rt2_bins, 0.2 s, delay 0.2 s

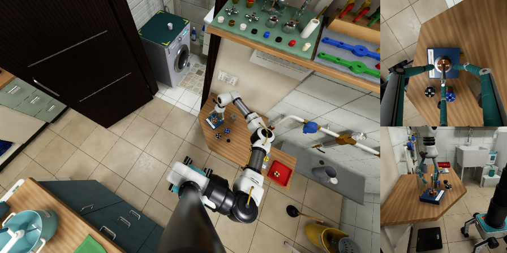R 587 63 902, 0 0 -100, 55 -83 0, 59, tips 0 -36 199, 31 18 199, -31 18 200. Base. Camera 28 23 1977, 31 18 -93, 48 -88 0

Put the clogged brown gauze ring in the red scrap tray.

0 129 128 116 128 128 128 175 128 130 128 127 127 129 130 127 128 128 128 128
